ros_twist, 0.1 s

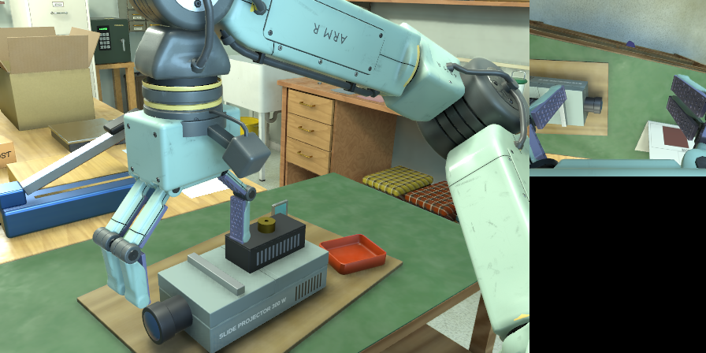R 557 83 233, 0 0 -100, 0 100 0, 120. Base. Camera 256 327 471, 61 -71 -36, -75 -66 2

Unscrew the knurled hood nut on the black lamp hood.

twist: {linear: {x: 0.000, y: 0.000, z: 0.000}, angular: {x: 0.00, y: 0.00, z: 0.00}}
gripper: {position: 0.120}
cmd_vel: {linear: {x: 0.207, y: 0.000}, angular: {z: 0.00}}
